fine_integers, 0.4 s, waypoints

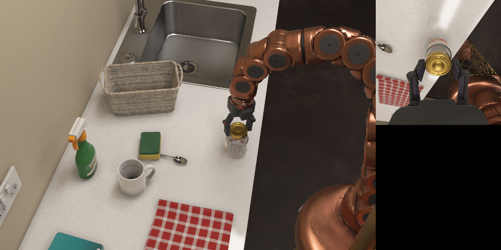R 458 183 113, 0 -1 -100, -28 -96 1, 60. Camera -269 870 1263, 54 -37 -76, -55 -84 2
45763,18279,11337,31026,-4409,-43,6005

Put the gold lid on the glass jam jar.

45780,18258,10900,31024,-4412,-39,5064
